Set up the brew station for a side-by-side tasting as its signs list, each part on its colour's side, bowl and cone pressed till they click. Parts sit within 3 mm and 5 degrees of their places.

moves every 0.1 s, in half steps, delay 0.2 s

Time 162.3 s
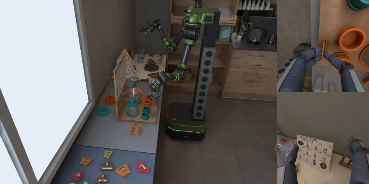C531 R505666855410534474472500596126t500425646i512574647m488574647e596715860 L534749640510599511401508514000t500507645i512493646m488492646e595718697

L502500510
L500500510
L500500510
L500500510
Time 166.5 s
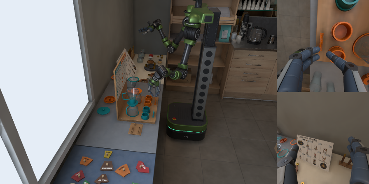C531 R505666855410534474472500596126t500425646i512574647m488574647e596715860 L530741647506600493401507515020t500519646i512482647m488483647e597721706

L424474600479508507500t500527499i500472499m500472499
L419476593477510507500t500528499i500472499m500472499
L411478586478510509500t500523500i500478500m500478500
L406478581476510510500t500517500i500483500m500483500
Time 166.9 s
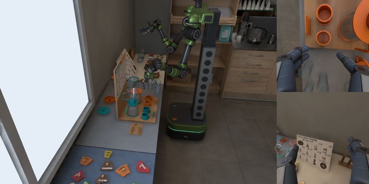C531 R505666856410534474472500596126t500425646i512574647m488574647e596715860 L519735665502598481402505519081t500550646i512452648m488451647e597722714

L401482576476510510500
L398484573474508510500i500496499
L397488571476504512500
L402492572480500511500
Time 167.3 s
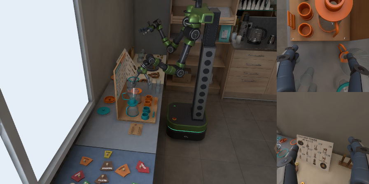C531 R505666856410534474472500596126t500425646i512574647m488574647e596715860 L501732680495594466403504524126t500575646i512427647m488427647e592722719

L417496568486498509500
L436498562489496507500
L464500539
L486498518497498503500
